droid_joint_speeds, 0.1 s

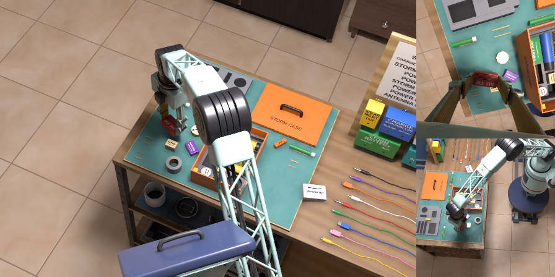R joints -30 44 83 0 53 67, 803 446 901, 1 1 -100, -61 -79 -1, 73. Torso joints 20. Base. Camera -346 174 2612, 54 6 -84, 18 -98 4

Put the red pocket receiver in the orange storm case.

[0.06, -0.14, 0.19, 0.00, -0.01, 0.67, 0.63, 0.000, 0.000, 0.000, 0.00]
